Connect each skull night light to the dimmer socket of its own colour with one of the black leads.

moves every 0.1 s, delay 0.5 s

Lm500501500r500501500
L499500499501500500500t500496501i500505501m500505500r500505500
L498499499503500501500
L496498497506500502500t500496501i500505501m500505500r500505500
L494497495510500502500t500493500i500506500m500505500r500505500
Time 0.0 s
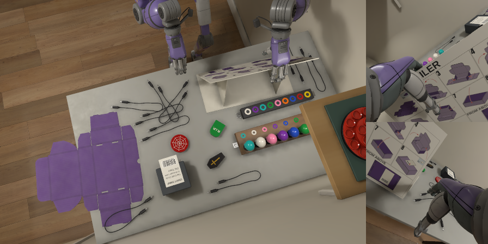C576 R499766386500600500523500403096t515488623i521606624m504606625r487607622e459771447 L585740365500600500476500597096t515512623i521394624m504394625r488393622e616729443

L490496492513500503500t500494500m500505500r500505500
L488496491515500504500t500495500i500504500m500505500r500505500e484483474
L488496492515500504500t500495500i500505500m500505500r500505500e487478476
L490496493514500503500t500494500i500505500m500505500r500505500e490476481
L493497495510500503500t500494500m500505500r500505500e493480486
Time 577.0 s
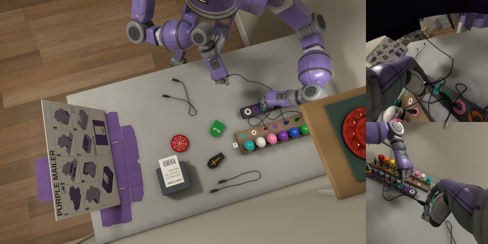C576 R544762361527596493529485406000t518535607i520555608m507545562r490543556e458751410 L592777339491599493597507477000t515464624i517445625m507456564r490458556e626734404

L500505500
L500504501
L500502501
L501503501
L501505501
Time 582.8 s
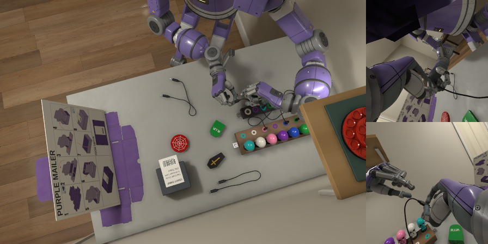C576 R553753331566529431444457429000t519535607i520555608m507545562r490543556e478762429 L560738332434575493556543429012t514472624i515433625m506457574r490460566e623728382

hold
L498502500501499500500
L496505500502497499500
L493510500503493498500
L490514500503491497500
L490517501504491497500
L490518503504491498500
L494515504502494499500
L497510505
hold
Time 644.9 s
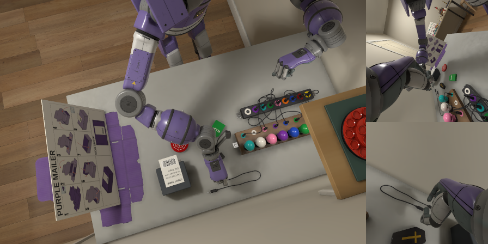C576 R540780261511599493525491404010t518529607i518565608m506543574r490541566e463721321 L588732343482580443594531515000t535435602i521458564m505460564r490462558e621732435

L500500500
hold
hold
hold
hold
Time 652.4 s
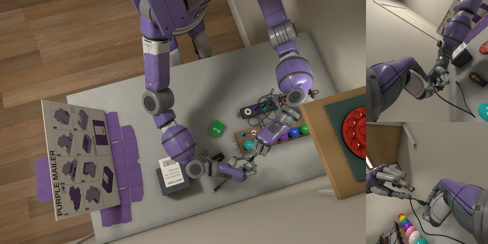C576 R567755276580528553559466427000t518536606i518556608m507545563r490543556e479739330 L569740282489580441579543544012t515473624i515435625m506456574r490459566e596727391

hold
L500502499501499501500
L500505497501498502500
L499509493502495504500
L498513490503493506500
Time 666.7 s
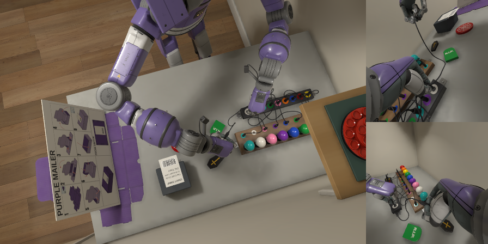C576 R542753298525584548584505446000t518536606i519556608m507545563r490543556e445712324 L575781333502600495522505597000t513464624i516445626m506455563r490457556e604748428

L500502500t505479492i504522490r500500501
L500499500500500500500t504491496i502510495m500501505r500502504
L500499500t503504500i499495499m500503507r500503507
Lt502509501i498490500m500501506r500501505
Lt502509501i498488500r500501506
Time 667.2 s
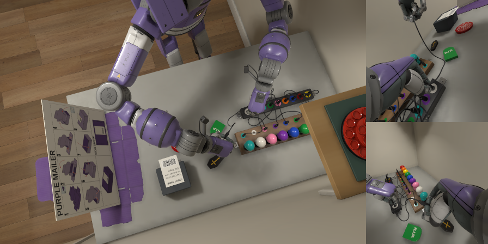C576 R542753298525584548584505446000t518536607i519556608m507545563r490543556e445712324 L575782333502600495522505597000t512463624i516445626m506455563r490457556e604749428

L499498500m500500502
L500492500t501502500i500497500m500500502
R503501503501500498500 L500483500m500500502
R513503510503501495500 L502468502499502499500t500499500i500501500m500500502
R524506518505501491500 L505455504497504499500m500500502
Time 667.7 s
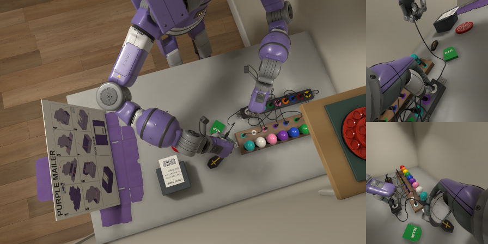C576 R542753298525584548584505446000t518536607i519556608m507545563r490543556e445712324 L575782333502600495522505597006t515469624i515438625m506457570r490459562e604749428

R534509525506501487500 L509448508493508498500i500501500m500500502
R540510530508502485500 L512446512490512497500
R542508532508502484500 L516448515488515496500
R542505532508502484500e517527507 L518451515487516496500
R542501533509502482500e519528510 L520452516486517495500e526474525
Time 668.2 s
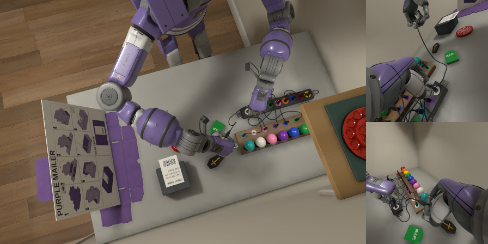C576 R546754301530581550584503445000t518536607i519556608m507545563r490543556e446715325 L575771334503600493524506597013t515473625i515433625m507457572r490460566e607745426

R540496532509503482500e520531514 L520457516486517495500e523475526
R538491531510503481500e522534518 L521463514486518496500
R536487532510502481500e524536522 L520471511486517496500
R532483527509502482500 L516482504488514496500
R526483523508502484500 L511496498491511497500
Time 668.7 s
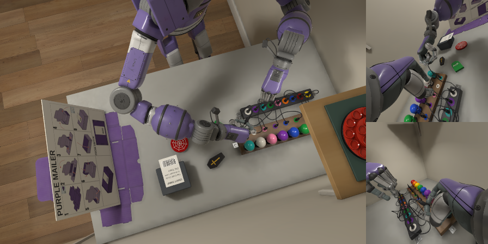C576 R569757317552562559581487442000t518536607i519556608m507545563r490543556e455729328 L583744340505596472547522585012t515472625i515433625m507457574r490460566e621734435

R518488516506502488500 L506505494495506499500
R511493510504501493500 L502510494
R505497504502501497500 L499507496
hold
hold
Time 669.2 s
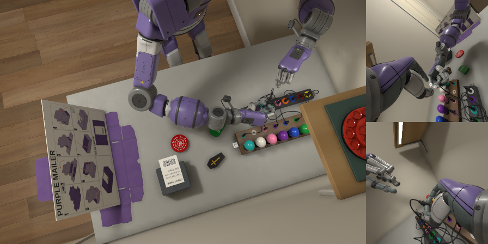C576 R588749333570530565571472436000t518536607i519556608m507545563r490543556e468747340 L592728344501586449571535561012t515472625i515434625m507457574r490460566e626727445

hold
hold
hold
hold
L500503499500499501500
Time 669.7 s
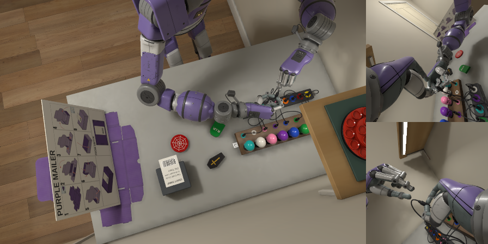C576 R593746336574521564567469433000t518536607i519556608m507545563r490543556e471750344 L593731342499584447573537557012t515472625i515434625m507457574r490460566e625729445

L500506497501497502500
L501511494502494503500
L501515491502492504500
L499519491502492505500
L496519493501493504500
L495515497501495503500
L495509499500498501500
L497504500
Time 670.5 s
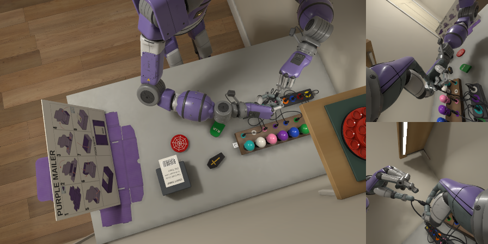C576 R593746336574521564567469433000t518536607i519556608m507545563r490543556e471750344 L594735339500586448567538563012t515472625i515434625m507457574r490460566e623731444

hold
hold
Lt500497500i500503500
Lt500495500i500505500
Lt500495500i500505500
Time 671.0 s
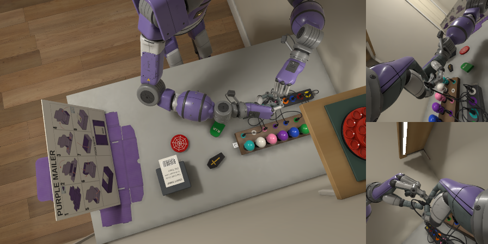C576 R593746336574521564567469433000t518536607i519556608m507545563r490543556e471750344 L592742338500586449561540568012t515472625i515434625m507457574r490460566e621735445

Lt499495500i500505500
Lt500495500i501505500
Lt500495500i501505500
Lt500494500i501505500
Lt500498499i500502499
Lt501490497i501509497m500500499
Rt501508496i503489492 Lt501483494i502516494m500500497r500500497
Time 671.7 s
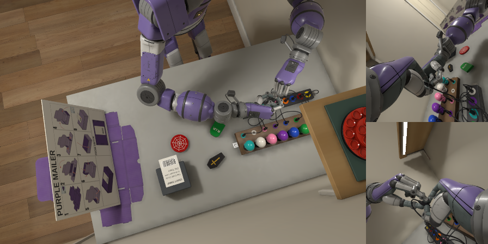C576 R593746336574521564567469433000t518536607i519556608m507545563r490543556e471750344 L592742338500586449561540568003t515466625i515439626m507457574r490460566e621735445

Lt502479493i503519493
Lm500500497r500500497
Lm500500497r500500497
Lm500500497
Lm500500497r500500497
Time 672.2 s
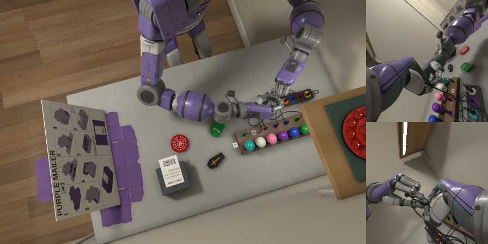C576 R593746336574521565567469433000t518536607i519556608m507545563r490543556e471750344 L592742338500586449561540568000t515464625i516443625m507457574r490460566e621735445

Rt500506498i502492495
Rt500502499i501497498 Lm500500497r500499497
Rt500499500i500501500
Rt500498500
Rt500498500i499502500 Lm500499497r500499498
Rt500497500i499503500
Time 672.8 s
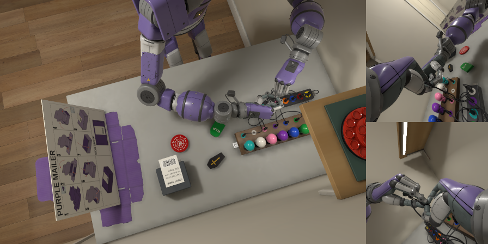C576 R593746336574521565567469433000t518536606i519556608m507545563r490543556e471750344 L592742338500586449561540568000t515463625i516443626m507457568r490460559e621735445

Rt500494500i499508500m500499502r500499501
Rt500495500m500499505r500499505
Rt500497500m500500506
Rm500500506r500499505
Rm499500505r500499505
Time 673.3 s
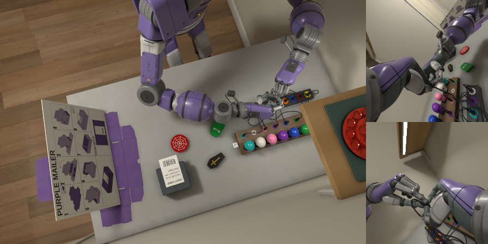C576 R593746336574521565567469433004t518533606i518558608m507545563r490543556e471750344 L592742338500586449561540568000t515463625i516443626m507456564r490458556e621735445

Rm499499505
Rr500499503
hold
hold
R497502496
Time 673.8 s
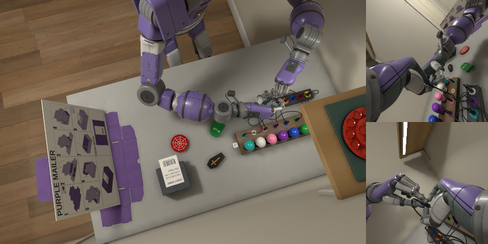C576 R593746336574521565567469433011t518529606i517565608m507544571r490541563e471750344 L592742338500586449561540568000t515463625i516443626m507455563r490458556e621735445

R492504491
R482505485499500500500
R473502482496500500500 L499502498501501500500
R467491489492501499500 L496511488506506498500
R464482498489501499500 L492520476510512497500
R468482503488501499500e464485498 L489524467513515496500
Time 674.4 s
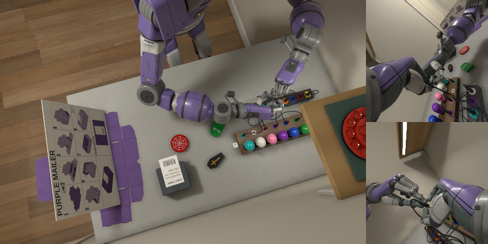C576 R591747335574521564567469433011t518529606i518565608m506544574r490540566e470751344 L592742338500586449561540568000t515463625i516443626m507455563r490458556e621735445

R473486503489502499500 L487525464514516495500
R476491500490502499500 L487525464513516495500
R478496496491501499500 L487526465513515496500
R479501493491500499500 L488531467513515496500
R481504490492501500500 L490536471512514496500
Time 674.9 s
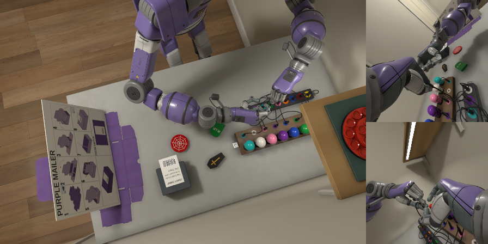C576 R575742330575530559566458437011t518529606i518565608m506544574r490540566e455747345 L588749329496592461572529563000t515463625i516443626m507455563r490458556e619734430

R487504492495501500500 L494539481508509497500
R495501497 L497536491504504498500
L501529497
L501518499500500499500
R500500500 L500509500
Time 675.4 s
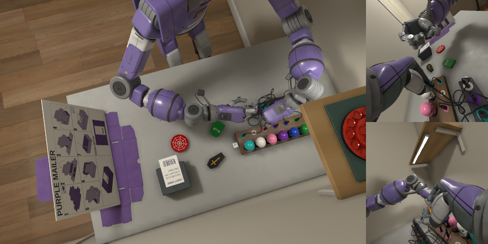C576 R563741328577539551564447444011t518529606i518565608m506544574r490540566e445744349 L581765312496599485589510544000t515463625i516443626m507455563r490458556e608726400

L500503500
hold
hold
hold
hold
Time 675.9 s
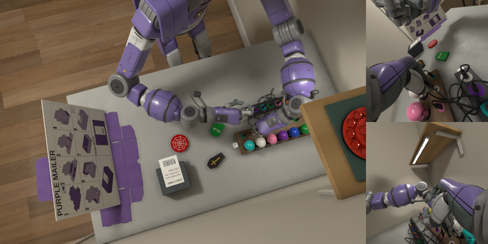C576 R562741327577539550564446445011t518529606i518565608m506544574r490540566e445744350 L581778310497599489591507540000t515463625i516443626m507455563r490458556e601727395

hold
L499502501498500499500
L499504501496500499500
L499506501
L499507500
L499509500
L500508500
L500505500
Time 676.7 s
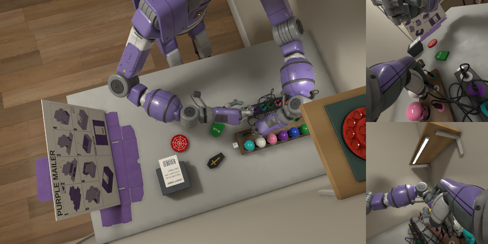C576 R562741327577539550564446445011t518529606i518565608m506544574r490540566e445744350 L580779310498599487591507540000t515463625i516443626m507455563r490458556e602729396

hold
hold
hold
L500502501t503472487i505528487r500499501
L500503501t505463480i508536479
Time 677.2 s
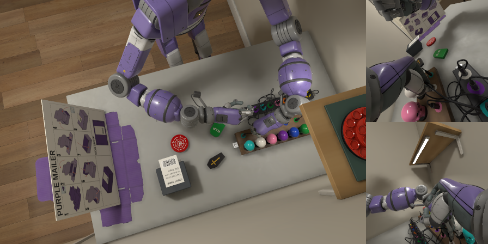C576 R562741327577539550564446445011t518529606i518565608m506544574r490540566e445744350 L580782310498599486591508540000t515463625i516443626m507455563r490458556e601730396

L501505501r500499500
L501507501t506463480i508537478
L500508501i508537478
L501509501
L501510501
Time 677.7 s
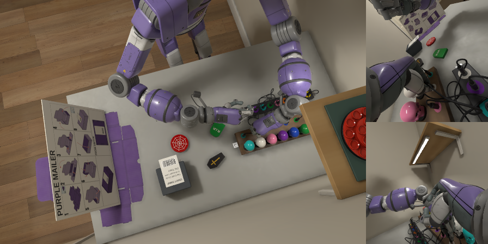C576 R562741327577539550564446445011t518529606i518565608m506544574r490540566e445744350 L580782310498599486591508540000t514462624i516443626m507455563r490457556e601730396

L501510501
hold
hold
L501509501501500499500
hold
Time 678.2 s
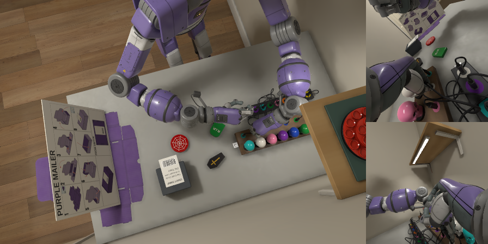C576 R562741327577539550564446445011t518529606i518565608m506544574r490540566e445744350 L580784310498599485591508540000t513461624i516443626m507456563r490457556e600731396

L501508502t507464481i508537479m500499500
L500503501501500500500t505474487i505527486m500500502r500501502
R500500499 L500498501t503495497i501508496m500500504r500501505
L500498500500500500500t502509500i499493499m499501509r500503509
Lt502511501i499491500m499501508
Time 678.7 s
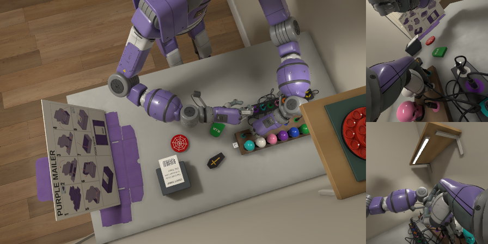C576 R562741327577539550564446445011t518529606i518565608m506544574r490540566e445744350 L580784310498599485591508540000t513461624i516443626m507456563r490457556e600731396

Lt502511500i499490500m499500507r500501505
L500498500t500506500i499494500m500500505
L500495500t500501500i500499500m500500505
L500490500
L500481499
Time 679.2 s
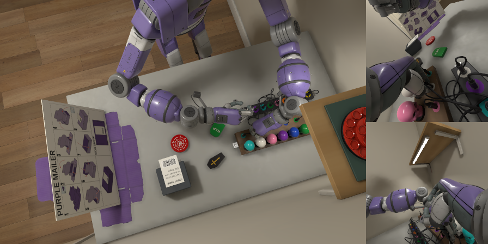C576 R562741327577539550564446445011t518529606i518565608m506544574r490540566e445744350 L580784310498599485591508540005t515468624i516438625m506456571r490460564e600731396

L501473497m500500499
L505466490
L508464483m500500498
L509466479m500500498
L508475481
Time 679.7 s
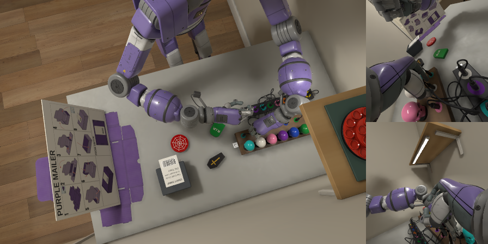C576 R562741327577539550564446445011t518529606i518565608m506544574r490540566e445744350 L580779310498599485591508540013t515473624i515434625m506457577r490460566e602730397

L506483487
L503489493
hold
L501499499
hold
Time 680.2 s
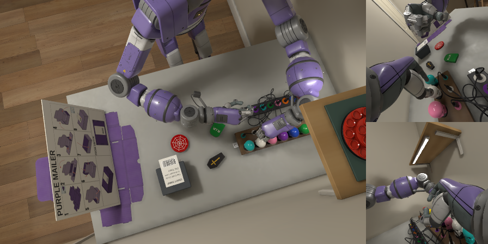C576 R562741327577539550563446445011t518529606i518565608m506544574r490540566e445744350 L584762302498599485591508540012t515472624i516434625m506456575r490460566e600718388

L500500500
hold
hold
Li499499500
Lt515494500i499488501m500500502r500501501
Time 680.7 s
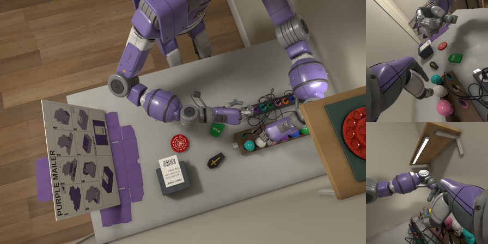C576 R562741327577539550564446445011t518529606i518565608m506544574r490540566e445744350 L585759300498599485591508540012t515472624i516434625m506456574r490460566e599715386

Lt538477492i499461497m498489532r500501516
Lt549458477i504441485m497445551r497475548
Lt536445462i510440474m495401529r493423547
Lt504443455i509460476m500402495r493402518
Lt491463470i508482486r496424488
Lt494484486i504497497m503488491
Lt500499498i501521514m501509507r500490492
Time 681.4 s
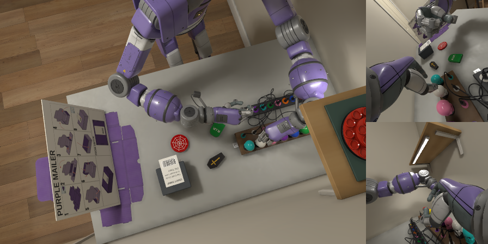C576 R562741327577539550564446445011t518529606i518565608m506544574r490540566e445744350 L585759300498599485591508540017t552453618i515398623m504445608r490460586e599715386

Lt501512511i497570516m500555522r501522513
Lt491522521i495594482m500597495r505577512
Lt478530523i496573450m501594455r507600474
Lt476523516i498530448m504553439r505573444
Lt482512505m502513460r502527445
